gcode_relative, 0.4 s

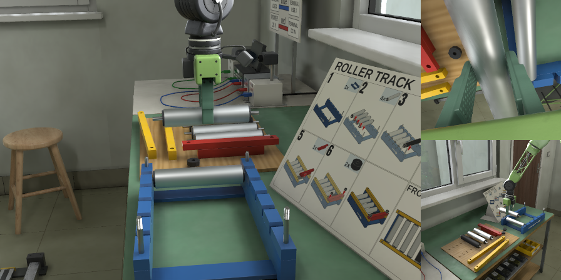R 833 3 149, 0 0 -100, -41 -91 0, 37. Base. Camera 344 -821 434, 49 81 -32, 85 -52 -2

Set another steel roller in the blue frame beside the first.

G91 G1 X0.0 Y0.0 Z0.0 A0.0 B0.0 C0.0 S0.5
M100 (base) -13.3 -28.2 0.4
